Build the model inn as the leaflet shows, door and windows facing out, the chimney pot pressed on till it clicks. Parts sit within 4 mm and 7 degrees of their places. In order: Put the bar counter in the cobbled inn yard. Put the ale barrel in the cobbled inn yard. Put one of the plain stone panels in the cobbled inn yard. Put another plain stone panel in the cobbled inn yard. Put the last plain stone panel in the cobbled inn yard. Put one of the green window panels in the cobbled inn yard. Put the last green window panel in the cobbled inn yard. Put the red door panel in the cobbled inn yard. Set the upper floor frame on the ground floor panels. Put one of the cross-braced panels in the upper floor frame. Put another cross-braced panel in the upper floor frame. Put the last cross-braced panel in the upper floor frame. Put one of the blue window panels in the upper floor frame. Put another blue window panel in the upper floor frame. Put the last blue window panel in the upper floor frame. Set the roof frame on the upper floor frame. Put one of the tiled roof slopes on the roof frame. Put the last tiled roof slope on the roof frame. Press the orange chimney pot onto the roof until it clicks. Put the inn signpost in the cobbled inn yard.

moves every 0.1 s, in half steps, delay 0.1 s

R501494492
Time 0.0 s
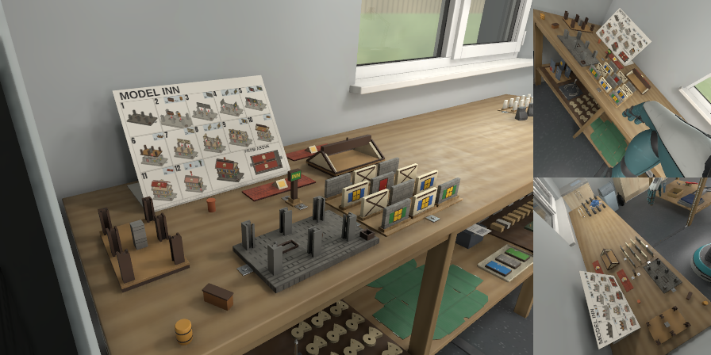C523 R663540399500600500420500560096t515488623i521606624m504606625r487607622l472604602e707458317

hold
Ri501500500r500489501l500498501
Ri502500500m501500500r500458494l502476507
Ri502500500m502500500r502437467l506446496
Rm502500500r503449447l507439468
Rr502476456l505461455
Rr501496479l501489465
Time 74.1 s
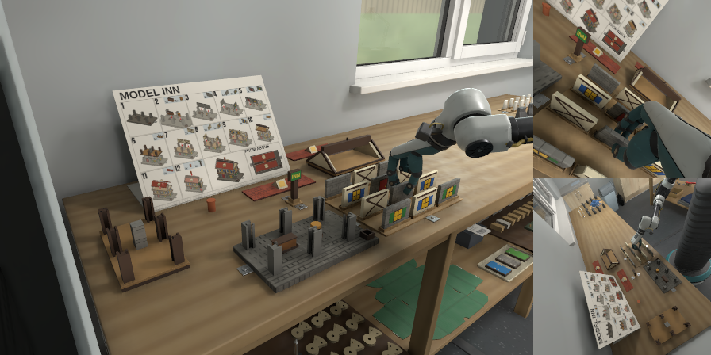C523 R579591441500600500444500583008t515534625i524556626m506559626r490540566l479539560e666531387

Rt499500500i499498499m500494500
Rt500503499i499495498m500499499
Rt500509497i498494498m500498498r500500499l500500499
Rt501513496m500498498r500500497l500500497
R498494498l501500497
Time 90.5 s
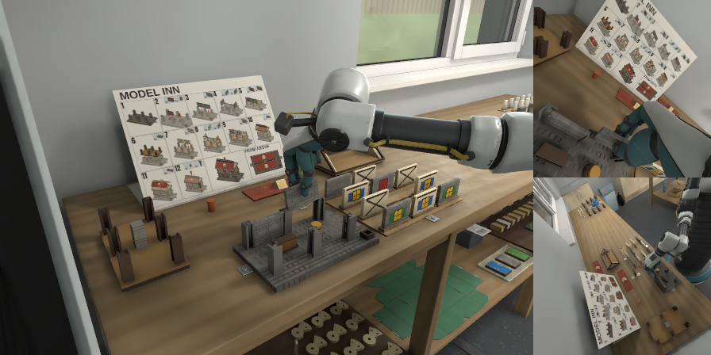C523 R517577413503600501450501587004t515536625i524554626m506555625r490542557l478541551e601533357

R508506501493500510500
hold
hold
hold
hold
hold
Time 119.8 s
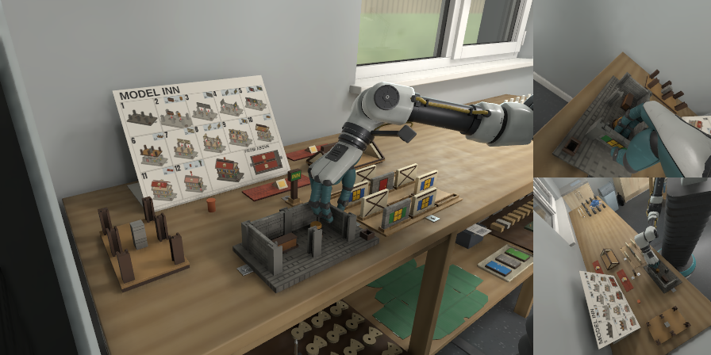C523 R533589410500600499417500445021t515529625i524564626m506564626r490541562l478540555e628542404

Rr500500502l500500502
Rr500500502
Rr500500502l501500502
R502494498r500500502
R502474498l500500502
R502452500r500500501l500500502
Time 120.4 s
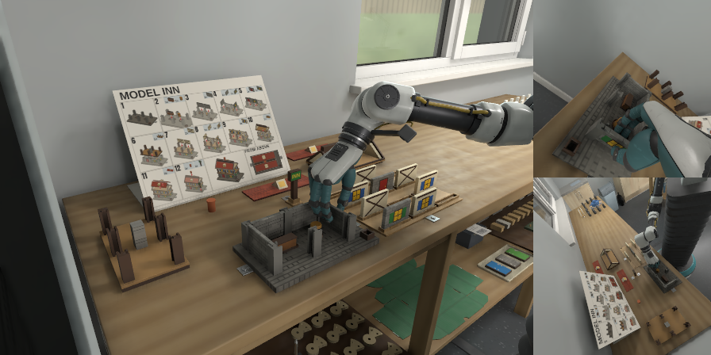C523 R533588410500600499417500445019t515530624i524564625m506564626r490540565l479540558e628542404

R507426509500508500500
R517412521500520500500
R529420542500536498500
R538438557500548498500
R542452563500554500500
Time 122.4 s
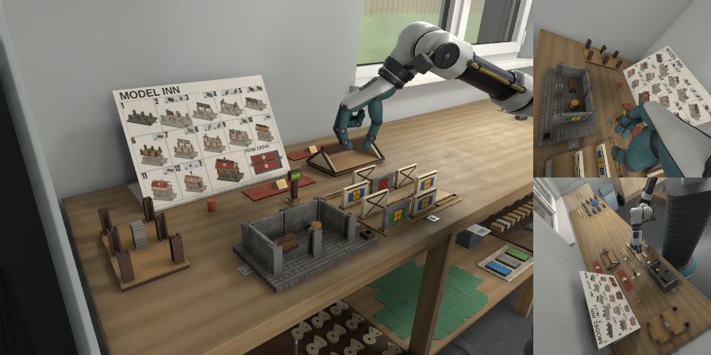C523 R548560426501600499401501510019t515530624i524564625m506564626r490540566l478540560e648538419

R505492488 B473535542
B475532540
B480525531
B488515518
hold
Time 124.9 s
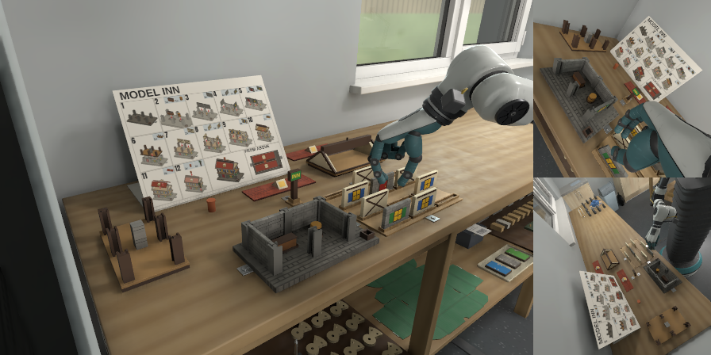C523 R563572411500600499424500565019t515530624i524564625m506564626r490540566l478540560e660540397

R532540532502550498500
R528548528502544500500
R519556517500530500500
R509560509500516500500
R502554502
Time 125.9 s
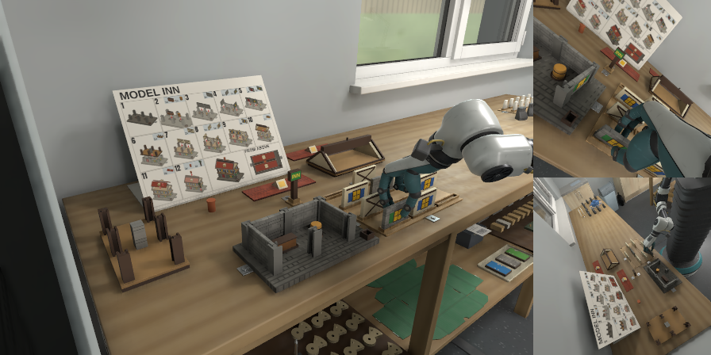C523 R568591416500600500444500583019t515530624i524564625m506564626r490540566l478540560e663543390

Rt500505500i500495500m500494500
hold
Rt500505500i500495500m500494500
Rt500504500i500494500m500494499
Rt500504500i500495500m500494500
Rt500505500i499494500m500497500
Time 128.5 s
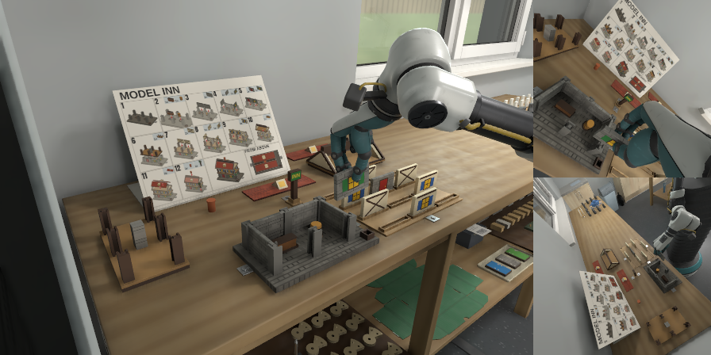C523 R536563398509599506444500583004t515536624i524555626m506555625r490542557l478542552e622539367

R456538473
R471548482502500498500
R491540491
R500520496
R504504498
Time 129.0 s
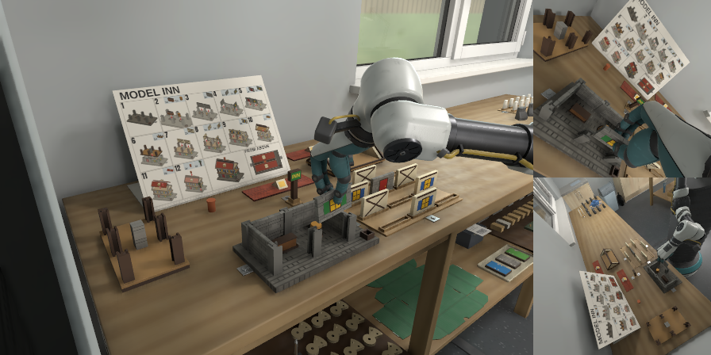C523 R530573395511599507444500583004t515536624i524555626m506555625r490542557l478542552e618537363

hold
hold
R502500500500496502500
R504504502500494504500
R504512500
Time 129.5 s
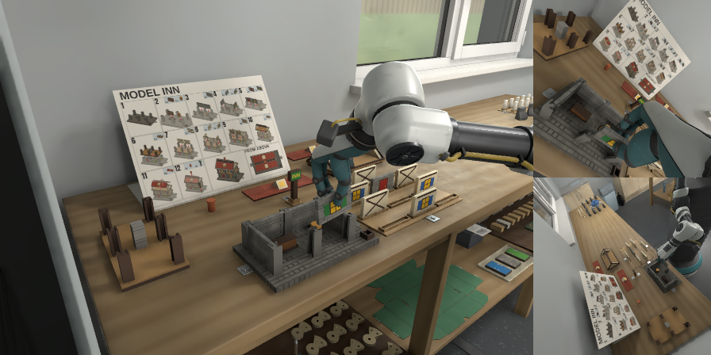C523 R530574395509599507443500582004t515536624i524555626m506555625r490542557l478542552e619537364

R502516498
R500514496500500502500
R498504496498500506500
R502500498493500512500
R506502502491500513500t500508498r500501499
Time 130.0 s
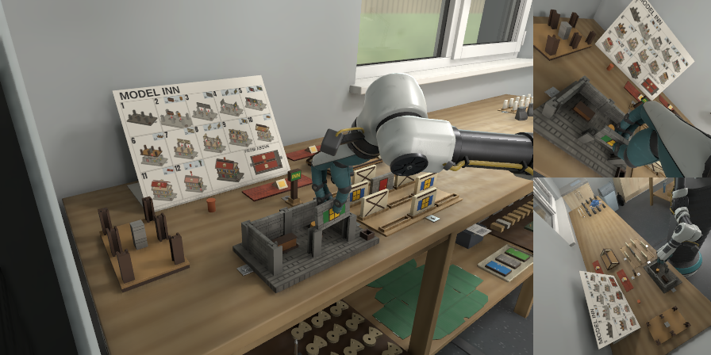C523 R529577395505600505442499582004t515536624i524555626m506555625r490542557l478542552e621539364

R510504505491500513500
R508506503493500510500
hold
R502500498
hold
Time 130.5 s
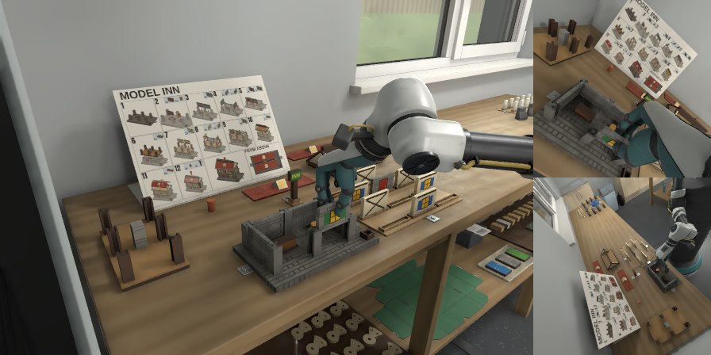C523 R530578395499600500442499582004t515536624i524555626m506555625r490542556l478542552e625540366

hold
R502508498
R502522500498500500500
R502532500
R502534500
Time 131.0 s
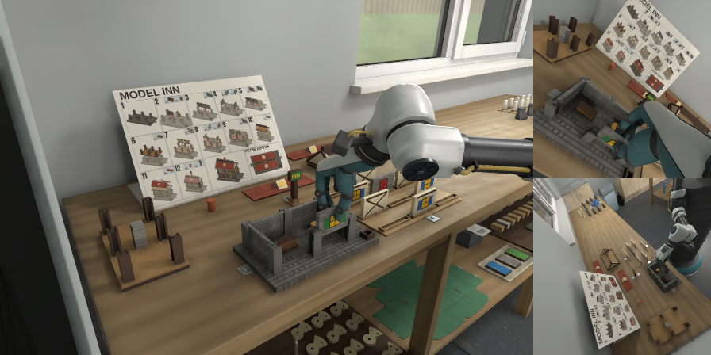C523 R530582396499600499442500582004t515536624i524555626m506555625r490542556l478542552e625540367

R502530498
R502524496
R500518498
R502512498
R502504498
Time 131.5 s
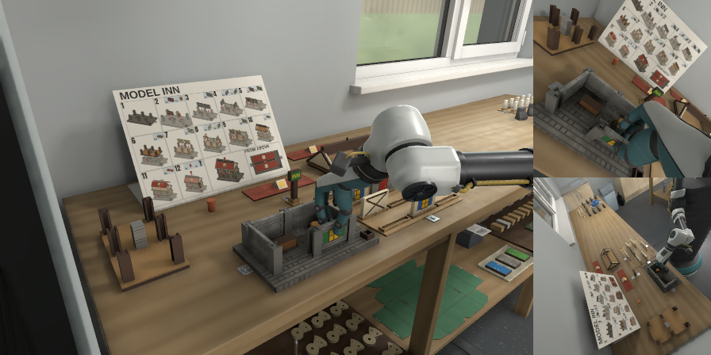C523 R530589395499600499442500582004t515536624i524555626m506555625r490542556l478542552e626541367

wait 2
Rt500504499i500498499m500498499
Rt500499500i500499500m500499500
Rt500498500i500502500m500502500
R500496498t500496500i500504500m500504500
Rt500493500i500509500m500509500r500499502l500499501
Rt500495500i500507500r500499504l501497503
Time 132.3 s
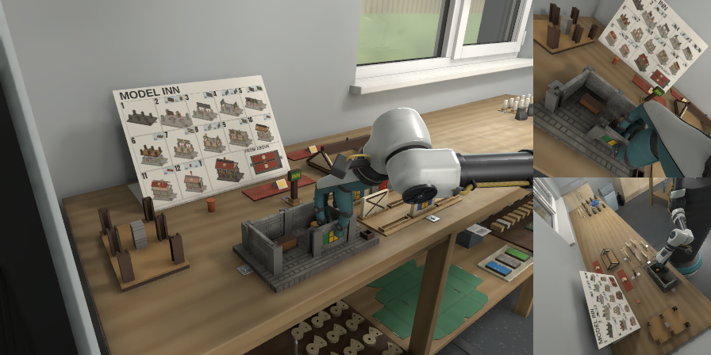C523 R530589395499600499442500582016t515530625i524562626m506562625r490542557l478541552e626541367

Rt500498500m500504500l500499503
Rr500499506l501498504
Rl501499505
Rr500499505l501499504
Rr500500502
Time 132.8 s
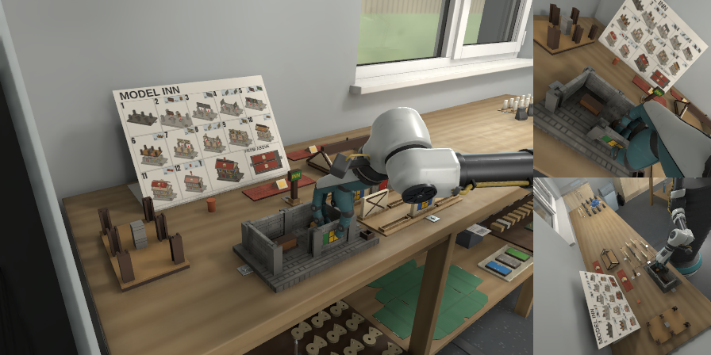C523 R530589395499600499442500582019t515530625i524564626m506564625r490540564l479539558e626541367

Rr500500502l500500501
R502486498
R502464498
R508436507
R519414521
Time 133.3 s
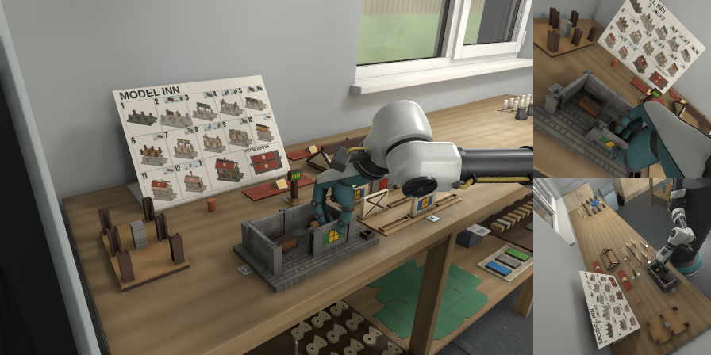C523 R531581396499600499442500582019t515530625i524564626m506564625r490540566l479539559e626541367

R535420547500502500500
R553446570
R566476589
R572492595500500498500
R573498597
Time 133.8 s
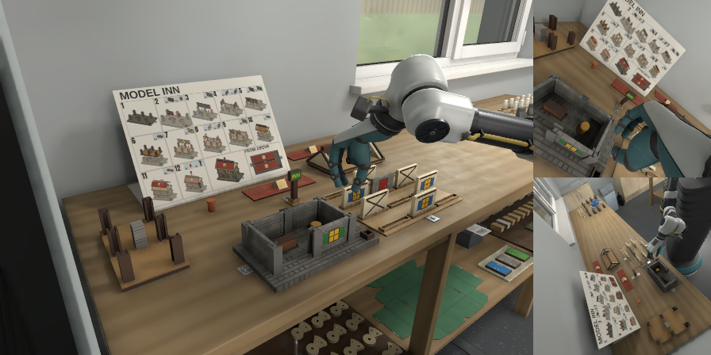C523 R545572416499600499443500582019t515530625i524564626m506564625r490540566l479539559e636542385

R574498595502502498500
R572500595
R572500595
R571502597
R570504595500502500500
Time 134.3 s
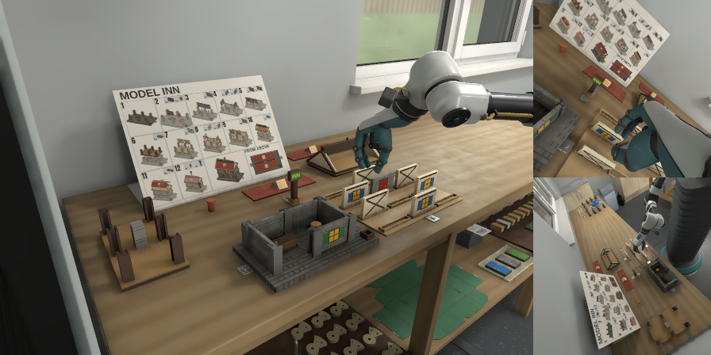C523 R560573438500600500444500583019t515530625i524564626m506564625r490540566l479539559e656530416

R562516585
R550534566
R533550544
R518558523
R507558509
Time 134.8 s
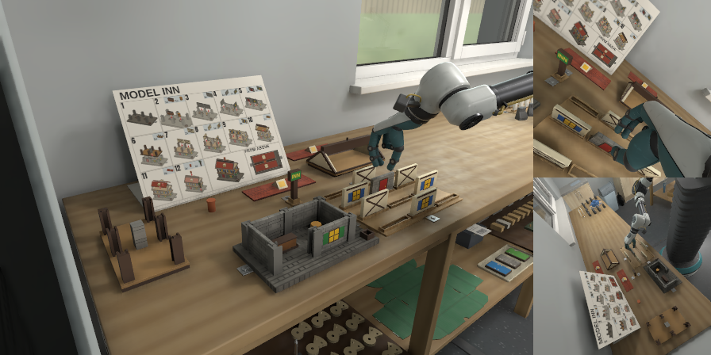C523 R572584453500600499444500583019t515530625i524564626m506564625r490540566l479539559e665518428

R500552500
R498538498
R498518498
hold
hold
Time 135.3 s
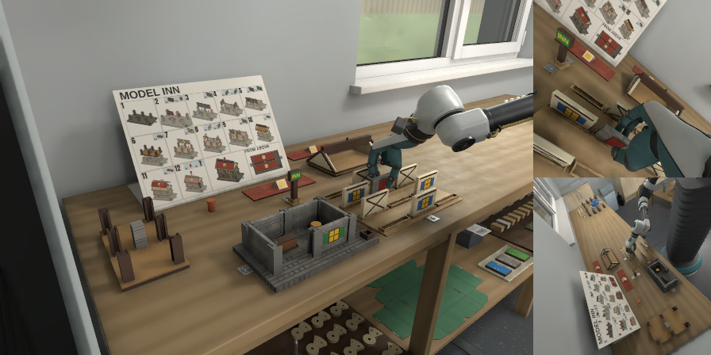C523 R572591454500600500444500583019t515530625i524564626m506564625r490540566l479539559e664524422

R500496498
Rt500506500i500494500m500495500
hold
Rt500506500i500494500m500495500
Rt500505500i500494500m500495500
Rt500505500i500494500m500495500
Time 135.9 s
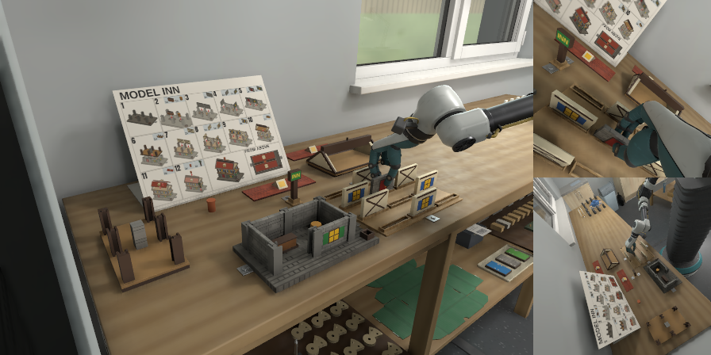C523 R572591454500600500444500583007t515536625i524557626m506558626r490540566l479539559e664524422

Rt500501500i500497500m500494500
Rt501505498i499497499m500498499
Rt501510496i498496498m500498498r500500497l500501498
R500494498t501512496l501500497
R500474498i499495498m500496498r500500497l501501497
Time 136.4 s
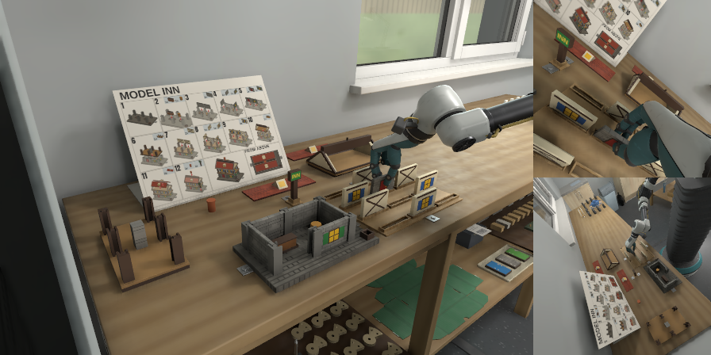C523 R572590454500600500444500583004t515537624i524556626m506557626r490540564l479539557e665524422

R498450498i499494498r500500497l501501497
R493420489500500498500r500500497
R481404479
R461412453502500498500r500500497l500500498
R441436430502500496500
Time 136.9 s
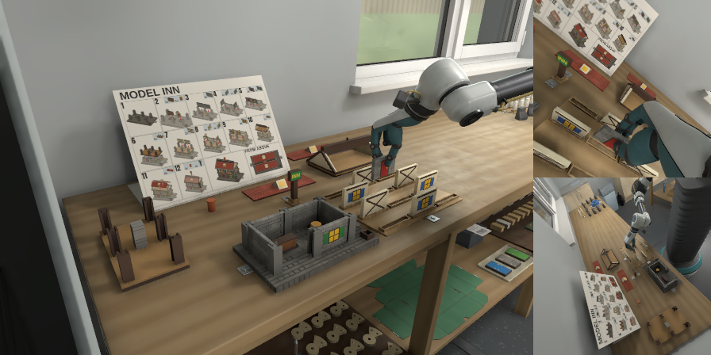C523 R567572448500600501445499583004t515537624i524556626m507557626r490540560l479540554e663515430

R428460413502500496500
R420474408502500496500m499495498r500501498l500501498
R420484406502500496500
R420484406502500494500
R422484406r500501499
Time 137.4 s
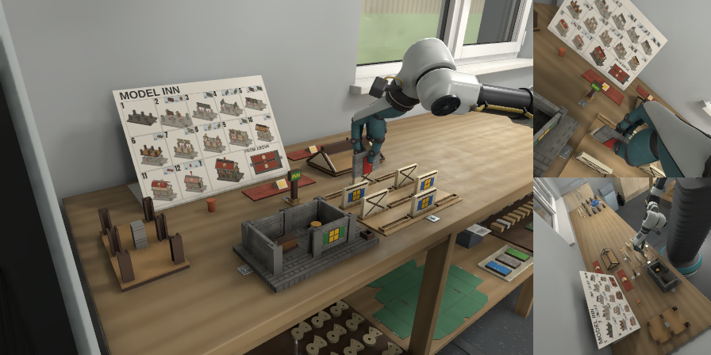C523 R550567428504600502445500583004t514537624i524556626m506556626r490541557l478541552e641537400

R422482406504500496500
R422484406504500496500
R423482404
R422482406502500496500
R424482406
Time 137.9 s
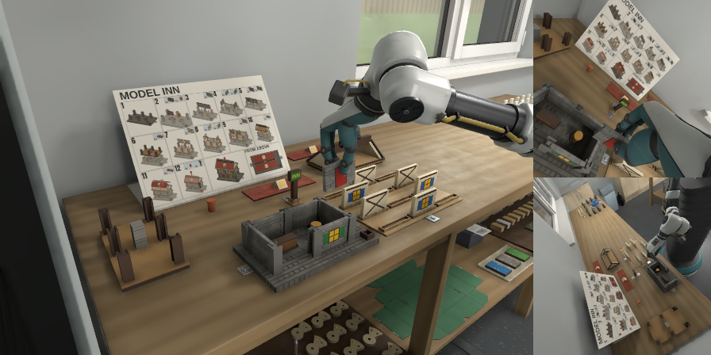C523 R529563403508600505445500583004t514537624i524556626m506556626r490542557l478541551e618537373

R424484408502500496500
R426492411502500498500
R433514419502500498500
R449540432502500498500
R469554458
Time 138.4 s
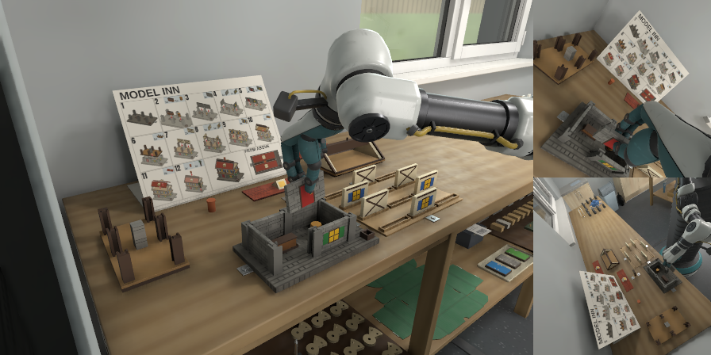C523 R513567383511599507445500583004t514537624i524556626m506556626r490542557l478541551e603526356

R487550481
R500530496
R504510500
hold
hold
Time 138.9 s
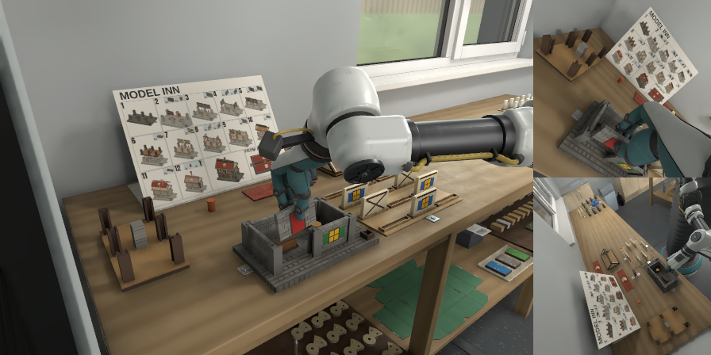C523 R512573383510599507445500583004t514537624i524556626m506556626r490542557l478541551e602525355

hold
R502502498504500502500
R502506498506500506500
R504516496506500504500
R502518498
R500512498500500502500
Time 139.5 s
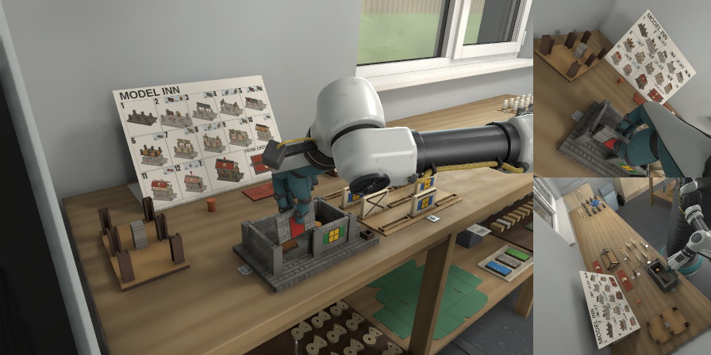C523 R512576382508599510445496583004t514537624i524556626m506556626r490542557l478541551e603526355

R498502498498500506500
R502500498493500512500
R506502500491500515500
R508504503491500513500
R508506503493500510500t501509497r499501500
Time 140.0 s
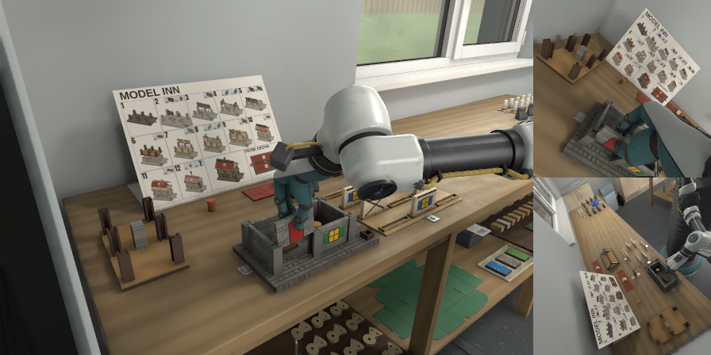C523 R512578383499600504445496584004t514537624i524556626m506556626r490542557l478541551e607529356

hold
hold
hold
hold
hold
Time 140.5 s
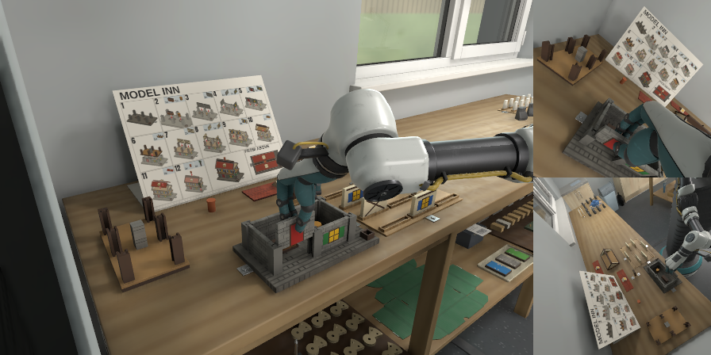C523 R512579383497600503445496584004t514537624i524556626m506556626r490542557l478541551e608530357

hold
hold
R504496498
hold
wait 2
R502508498500502500500
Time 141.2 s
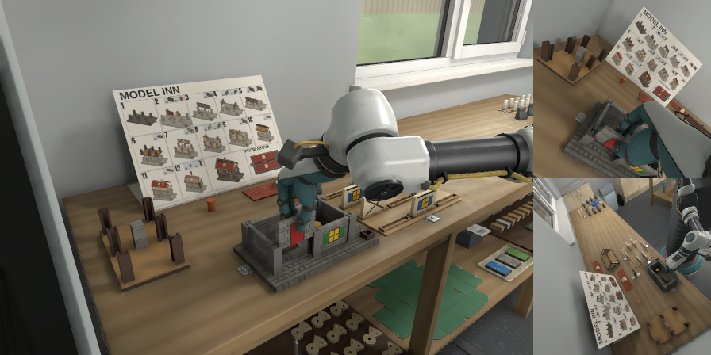C523 R512579383497600503445496584004t514537624i524556626m506556626r490542557l478541551e608530357

R502522498
R502532498
R502534498
R502530498
R502524498
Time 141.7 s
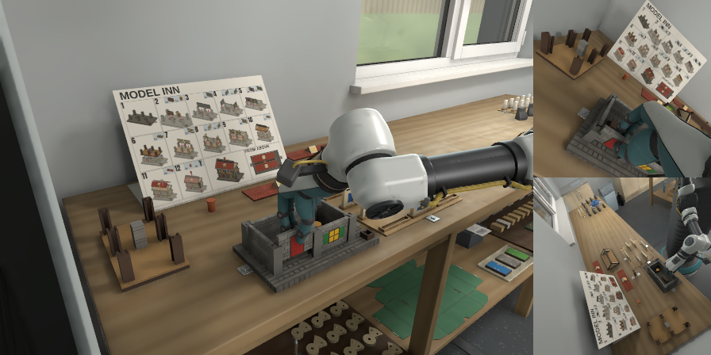C523 R512586383498600503446496584004t514537624i524556626m506556626r490542557l478541551e607530357

R502516498
R502512498
hold
hold
hold
Rt501504499i500497499m500497499
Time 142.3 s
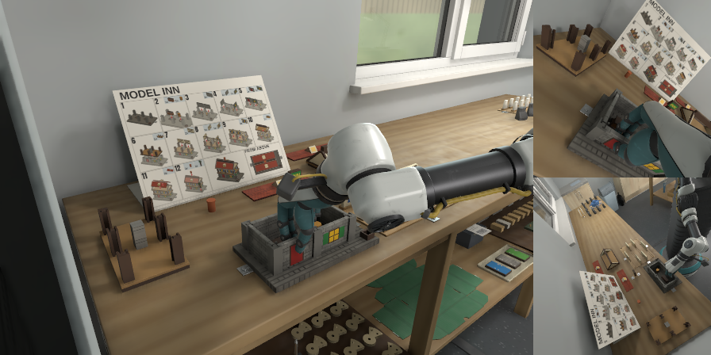C523 R512589383497600503446496584006t514536624i524556626m506556626r490543557l478541551e607529357

Rt500499500i500499500m500499500
Rt500498500i500502500m500502500
R502496498t500496500i500504500m500505500
Rt500490500i500512500m500511500r500500502l500499502
R502496498t501487500i500516500m500514500r500498503l500499504
Ri500511500r501497504l500499503
Rm500505500r501498504l501499505
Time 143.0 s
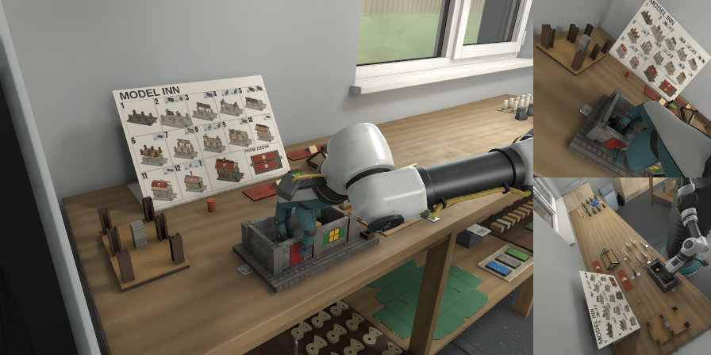C523 R512590383497600503446496584034t515523624i524571626m506571626r490540560l478540555e607529357

Rt500499500r500498503l501499504
Rr500500502l501499504
Rr500500502l500500502
hold
Rr500500502
hold
Rr500501501
Rr500501501
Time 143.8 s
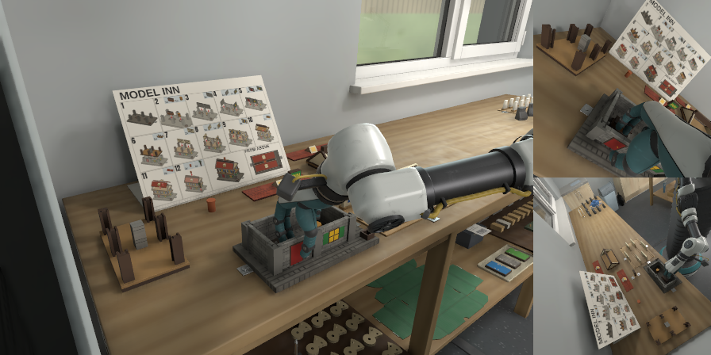C523 R512590383497600503446496584034t515523624i524571626m506572626r490540565l478539559e607529357

R502486498
R502470498
R500454494500498500500
R497446486498494502500
R493452479496490504500
R492470477496488506500
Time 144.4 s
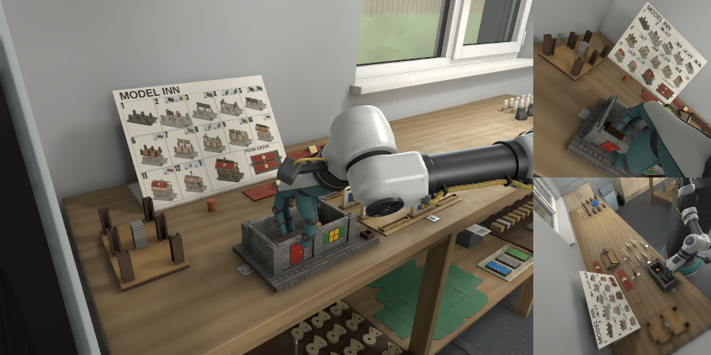C523 R511580381496600501443497582034t515523624i524571626m506572626r490540566l478539559e608530356

R490484471496486506500
R483488459491480507500
R481486455489478509500
R483486459491478509500
R490490469494484506500
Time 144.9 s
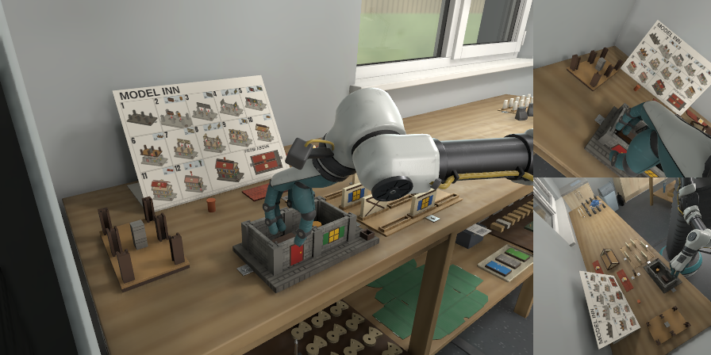C523 R508578373491599494432498574034t515523624i524571626m506572626r490540566l478539559e610531354

R495492484
hold
hold
hold
hold
B503501498
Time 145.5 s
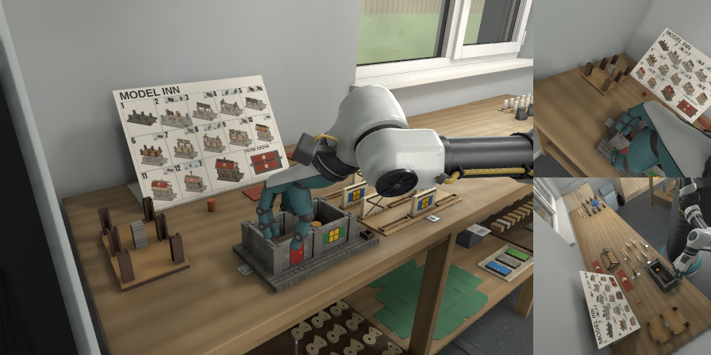C523 R506577370490599492428499570034t515523624i524571626m506572626r490540566l478539559e610531354

B508503495
B515504491
B521506488
B526507485
B531509482
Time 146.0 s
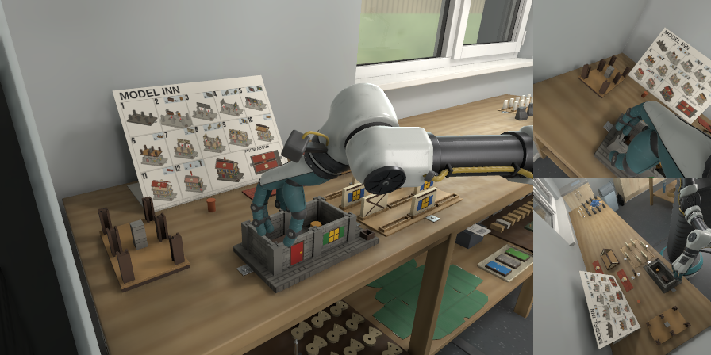C523 R500577373489599492431498572034t515523624i524571626m506572626r490540566l478539559e603531352

B535510480
B540511477
B543512475
B546513473
B548513472
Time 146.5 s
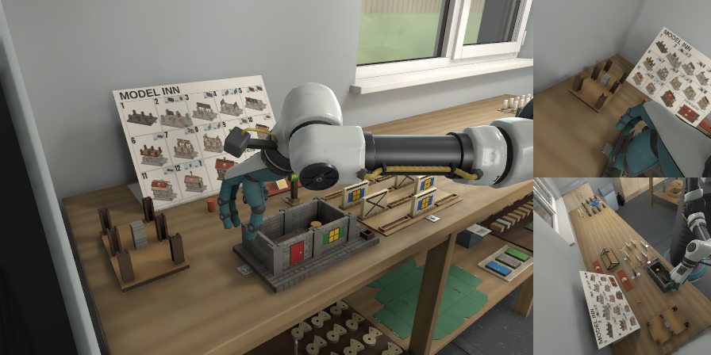C523 R486577379489599493437498577034t515523624i524571626m506572626r490540566l478539559e584531351

B549513472
B549513471
B549513471
B548513472
B546513474
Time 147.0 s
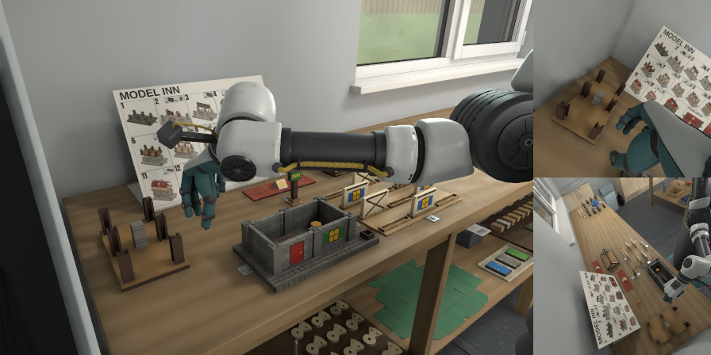C523 R465577390488599494446499584034t515523624i524571626m506572626r490540566l478539559e562531351

B543512475
B539510477
B535509479
B531509482
B526508485
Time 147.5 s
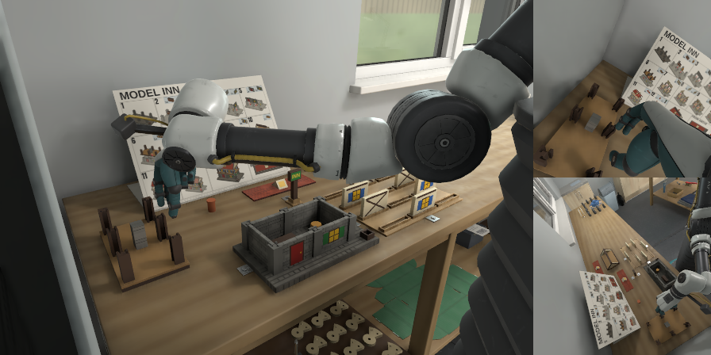C523 R453577399488599495453499588034t515523624i524571626m506572626r490540566l478539559e546531353

B520506488
B514504491
B508502495
hold
hold
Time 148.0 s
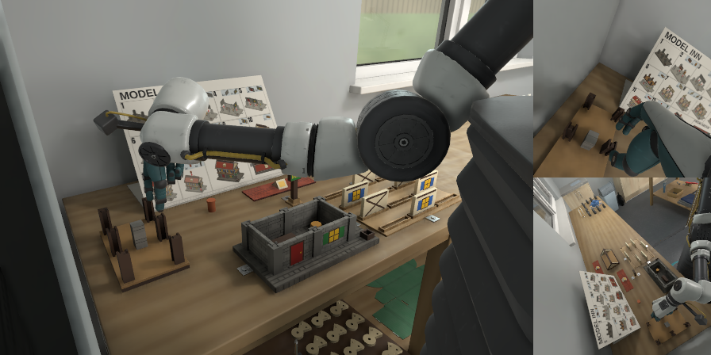C523 R447577403488599495456499590034t515523624i524571626m506572626r490540566l478539559e540531353

hold
hold
hold
hold
hold
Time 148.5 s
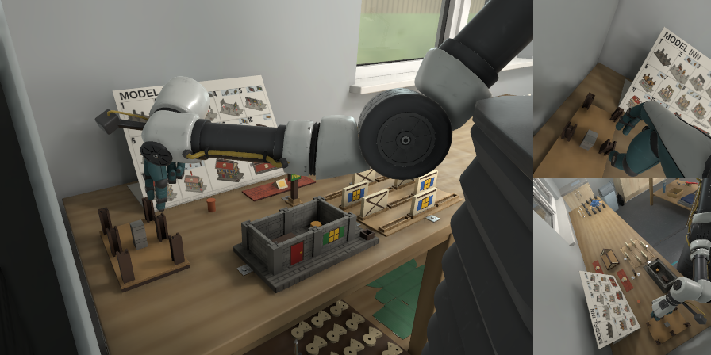C523 R448577403488599495456499590034t515523624i524571626m506572626r490540566l478539559e540531353

hold
hold
R485496487496494506500
R467498478493488512500
R462500475491486515500
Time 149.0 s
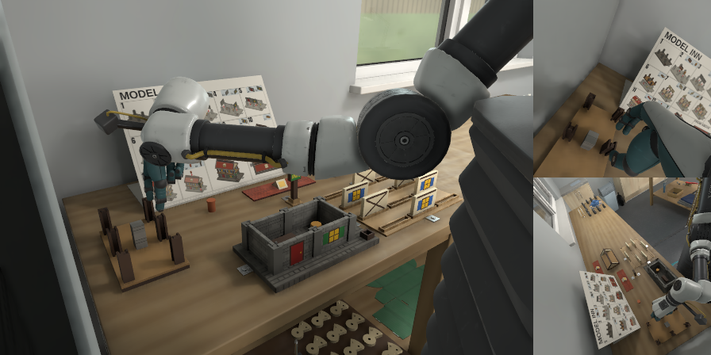C523 R446577402485599493454499589034t515523624i524571626m506572626r490540566l478539559e539530353

R469504478491488513500
R479512484493490510500
R487522489496492506500
R492518493
hold
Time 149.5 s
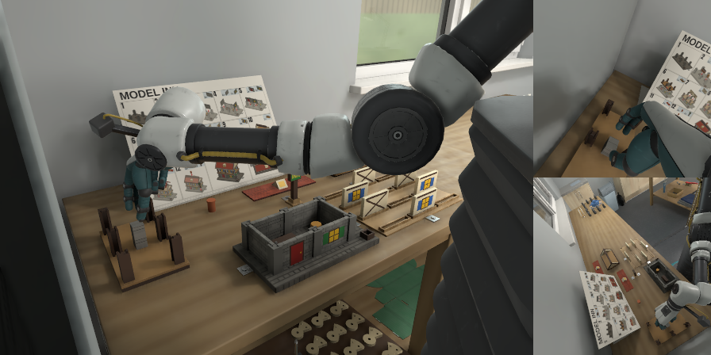C523 R439581398479597486446500584034t515523624i524571626m506572626r490540566l478539559e538529354

hold
hold
R502518496
R502538496502502502500
R502548498
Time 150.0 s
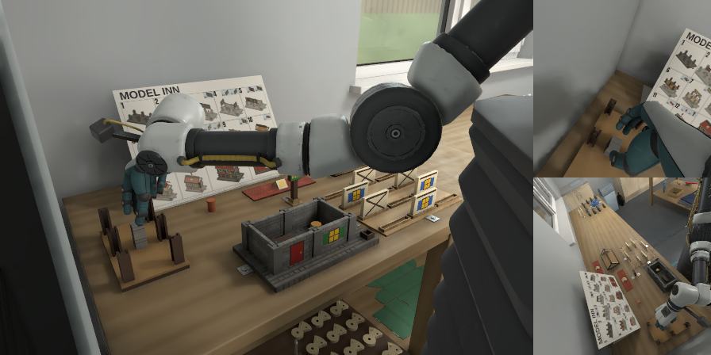C523 R439584397478597486446500584034t515523624i524571626m506572626r490540566l478539559e538529354

R502542498
R502526498500500500500
hold
hold
hold
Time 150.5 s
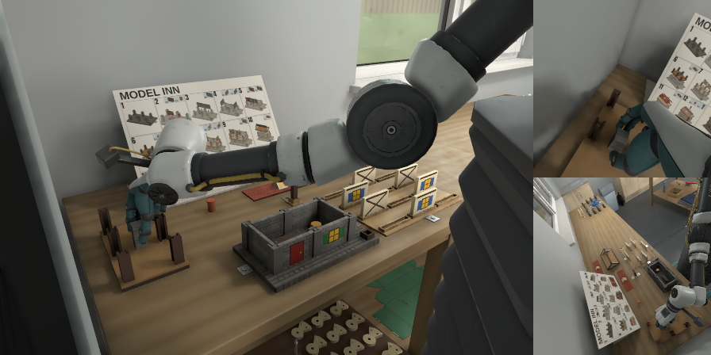C523 R439591397478597487446499584034t515523624i524571626m506572626r490540566l478539559e537528355

Rt500505500i500493500m500494500
hold
Rt500505500i500492499m500494499
Rt500505500i500492499m500494499
Rt500504500i500498500m500494500
Rt500504500i499499500
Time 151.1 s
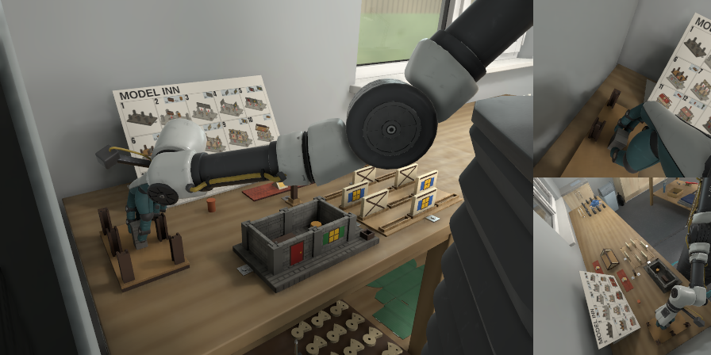C523 R439591398478597487446499584020t515529625i525563626m506564625r491540565l478539559e537528355

Rt500504499i499498499m500500499
Rt501508497i499495498m500499498r500500498l500500498
Rt501510497i499494498m500497498r500500497l501500497
Rm500496498
R502486498i499494499m500496499r500500497l501501497
R502464498r500500497
